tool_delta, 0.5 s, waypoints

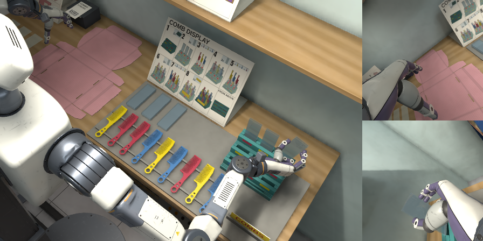R 432 1056 656, 61 0 79, 77 23 -59, 46, tips 15 14 124, 24 75 125, 6 75 125, -10 42 56, -22 42 51. L -426 977 1102, 0 100 0, -61 0 -79, 96, tips 15 12 123, 21 -106 124, 4 -106 125, -13 -107 122, -28 -104 102. Camera 1272, 4 81 58, 100 -4 0

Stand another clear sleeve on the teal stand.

R492506501500500495485t499514499i500493499m500494499r500500500l500500499 L500500500
